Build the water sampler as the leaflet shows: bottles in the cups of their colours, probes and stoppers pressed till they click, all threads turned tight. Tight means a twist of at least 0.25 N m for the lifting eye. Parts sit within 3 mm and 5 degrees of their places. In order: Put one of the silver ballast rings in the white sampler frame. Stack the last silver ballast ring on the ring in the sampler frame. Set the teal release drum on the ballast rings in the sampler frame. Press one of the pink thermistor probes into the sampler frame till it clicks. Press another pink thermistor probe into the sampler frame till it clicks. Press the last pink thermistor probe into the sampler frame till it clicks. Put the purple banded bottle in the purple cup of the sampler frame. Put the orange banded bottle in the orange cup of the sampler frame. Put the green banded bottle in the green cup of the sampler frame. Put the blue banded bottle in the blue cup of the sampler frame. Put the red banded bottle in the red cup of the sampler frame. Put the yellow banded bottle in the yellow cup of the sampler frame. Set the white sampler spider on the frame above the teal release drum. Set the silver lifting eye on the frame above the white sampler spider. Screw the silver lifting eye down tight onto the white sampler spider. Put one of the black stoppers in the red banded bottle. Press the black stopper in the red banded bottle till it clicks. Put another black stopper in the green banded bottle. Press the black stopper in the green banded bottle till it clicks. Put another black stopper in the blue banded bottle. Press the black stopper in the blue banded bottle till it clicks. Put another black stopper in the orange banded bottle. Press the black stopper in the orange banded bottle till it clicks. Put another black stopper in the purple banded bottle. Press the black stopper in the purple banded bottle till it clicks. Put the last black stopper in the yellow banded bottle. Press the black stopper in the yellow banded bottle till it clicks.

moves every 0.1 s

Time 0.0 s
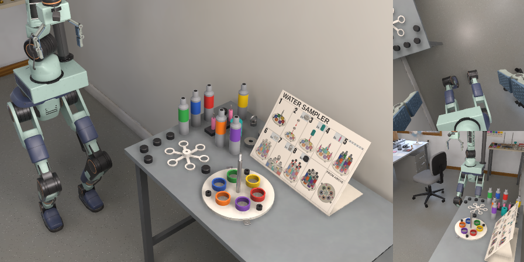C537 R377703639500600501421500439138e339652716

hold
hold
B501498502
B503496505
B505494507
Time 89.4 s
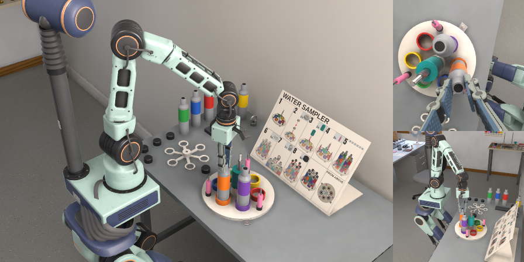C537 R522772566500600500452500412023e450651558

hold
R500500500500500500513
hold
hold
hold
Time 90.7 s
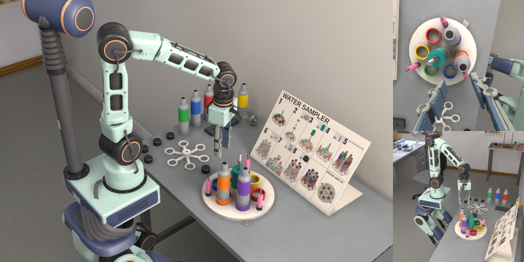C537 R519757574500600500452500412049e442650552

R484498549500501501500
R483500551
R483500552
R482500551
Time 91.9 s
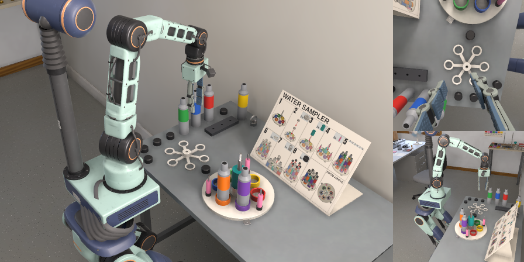C537 R496757640499600499450499414049e448653574

R483500551
R484501550
R483502550
R484507545501501500500
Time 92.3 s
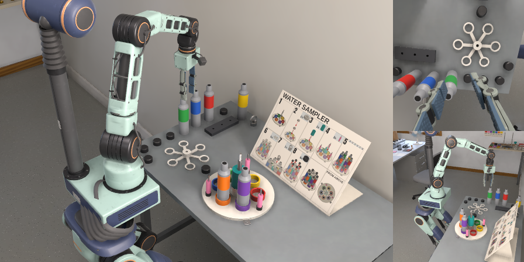C537 R489757659499600499450499414049e450658588

R487512538
R492516526
R496517513
R498511504
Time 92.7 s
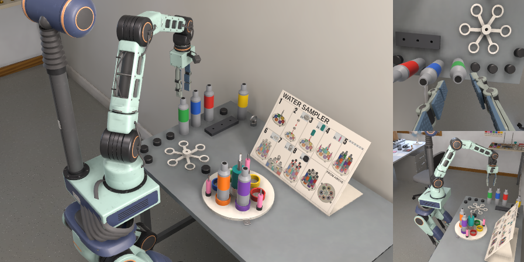C537 R484764673500600499449499414049e451663598

R499504501
hold
hold
R500511500
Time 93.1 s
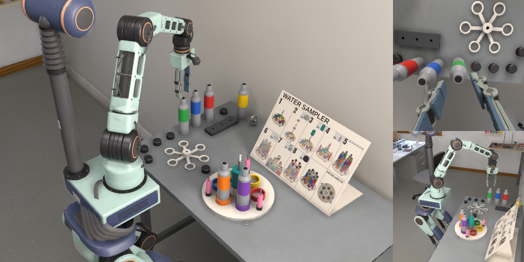C537 R484765674500600500449499414049e451663598

R500523501
R500527501
R500522500
R500512500
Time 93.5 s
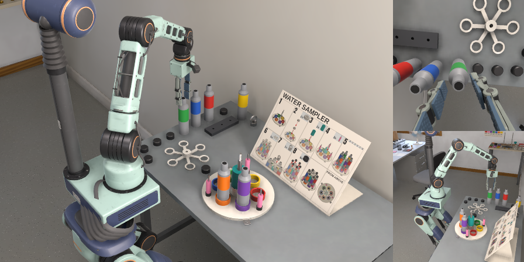C537 R484775674500600500449499414049e452665601

hold
R500501500
R500500500500500500460
R500500500500500500460
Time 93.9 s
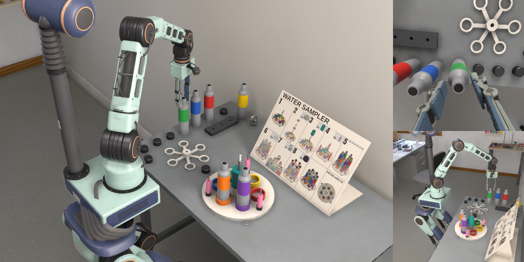C537 R484776674500600500449499414047e452665602

R500500500500500500460
R500500500500500500460
R500500500500500500468
hold
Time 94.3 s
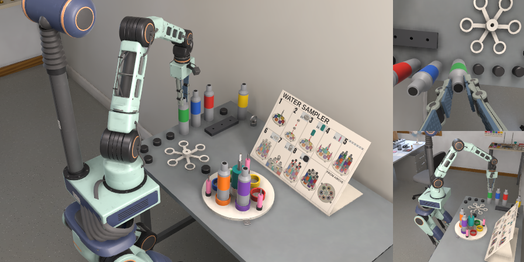C537 R484776674500600500449500414024e452665602

hold
hold
R501489498
R504478494
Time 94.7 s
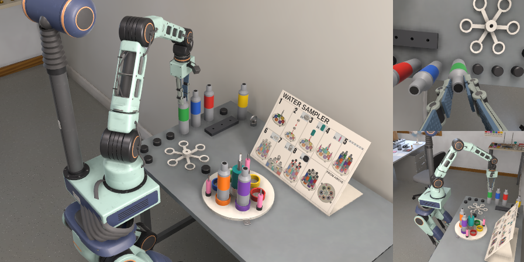C537 R484774673500600500449499414023e452665601

R511474482
R519478471
R525483460
R528489455499499500500
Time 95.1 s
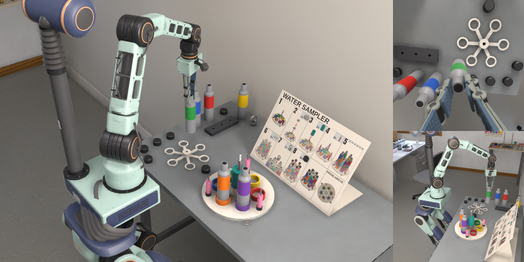C537 R493764660499600500449500414023e452659591

R529492454
R529493454
R530493452
R529494453500499500500
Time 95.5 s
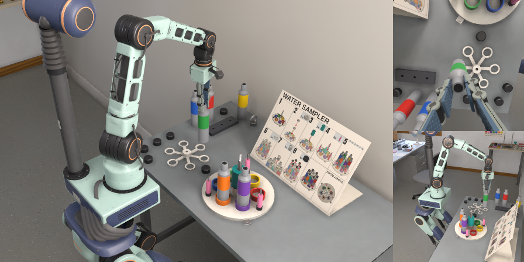C537 R506761639499600500450500413023e453655580

R529494453
R530493453
R530493453
R529494453499499500500
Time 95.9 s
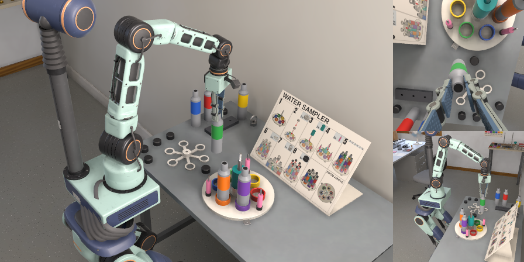C537 R519758619499600501451500413023e453653572

R530494453
R530495454
R526501459
R521508466
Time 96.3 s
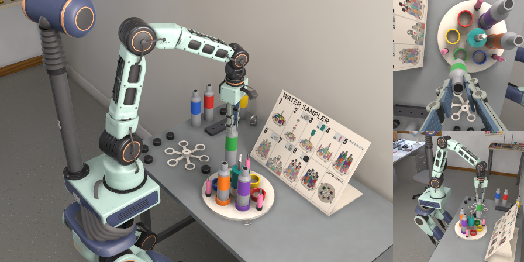C537 R532758600499600501451500413023e456653569

R514514478
R507517489
R502512497
hold
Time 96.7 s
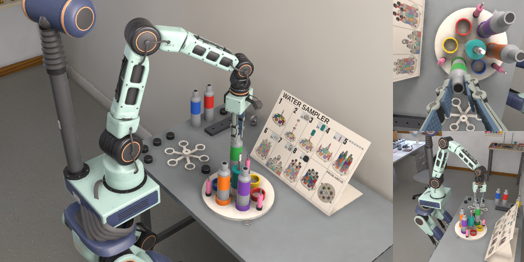C537 R535763596499600500451500413023e460654570

R499499500500499500500
hold
hold
R499504501
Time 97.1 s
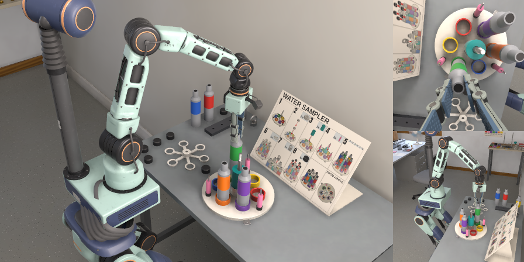C537 R534763596499600500452500412023e459654570

R498508501
R499509501
R500509501501500500500
R500510500
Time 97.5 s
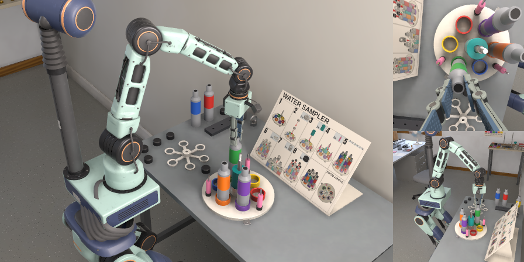C537 R534768596499600501452500412023e460655571

R500511499
R500511500
R500510500
hold
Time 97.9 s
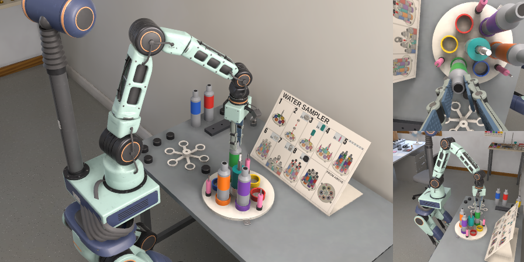C537 R534772596499600501452500412023e462656572

R500501500
hold
hold
R500500500500500500513
hold
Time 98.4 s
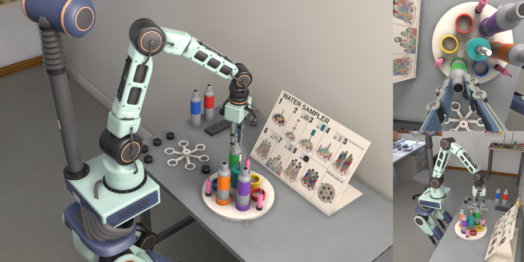C537 R534772596499600501452500412027e463656572

hold
hold
hold
hold
R500494500
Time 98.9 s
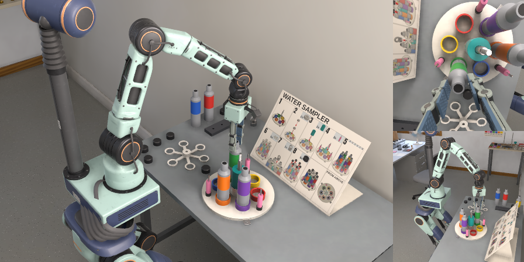C537 R534772596499600501452500412037e463656572

R500484500
R499474501
R498471504
R495474512499500500512
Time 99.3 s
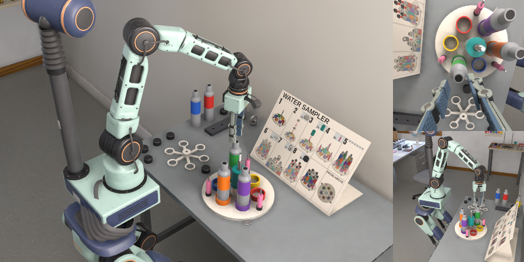C537 R533761597499600501452501412037e459654569

R491481524
R487489536
R484495543500501500500
R482499547
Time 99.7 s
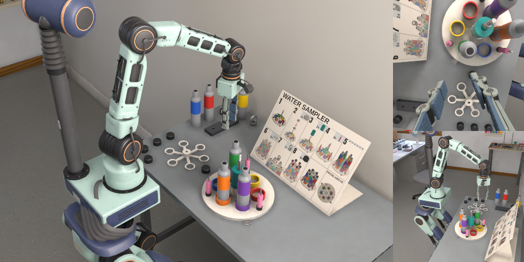C537 R528757611499600500451500413049e456654571

R481500550
R481500550
R481500549
R481500549501501500500
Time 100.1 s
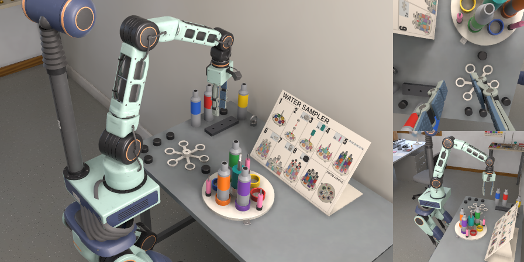C537 R519757635499600500451499413049e457656578

R481500550
R481500549
R481500549
R482500548500501500500
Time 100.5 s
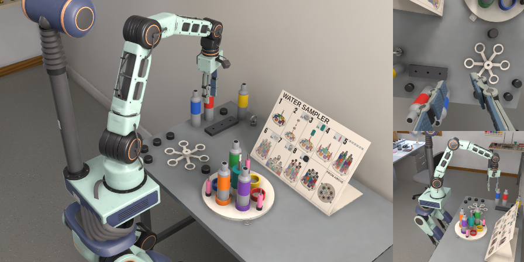C537 R510757656499600499450499413049e457659588

R481500549
R481501549
R481501549
R483504545
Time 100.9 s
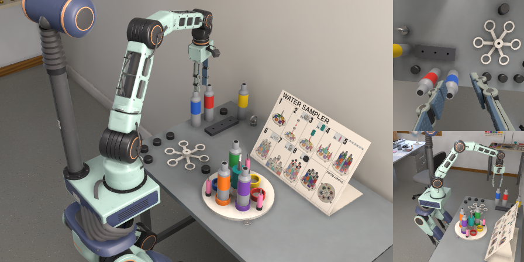C537 R501758677500600499450499414049e458666601

R485509540501501500500
R489515531
R493518518
R497514508
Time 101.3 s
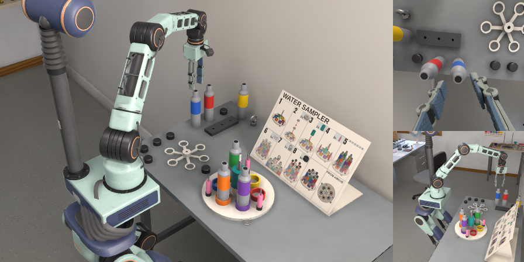C537 R497764688500600499449499414049e458674611

R499506502
hold
R500500500
hold
R500506500
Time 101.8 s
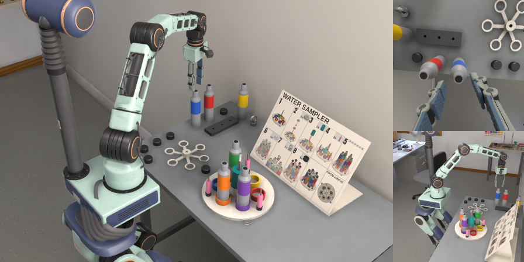C537 R497765688500600500449500414049e458674612

R499517500
R499525500
R500526500
R500518500
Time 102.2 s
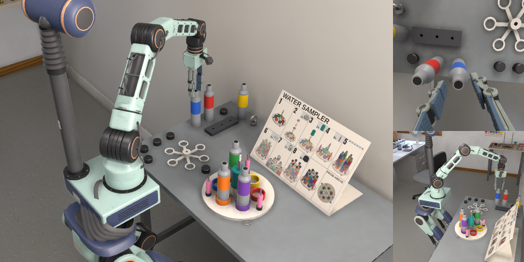C537 R497774688500600499449499414049e459676613

R500509500
hold
R500499500
R500499500500500500460
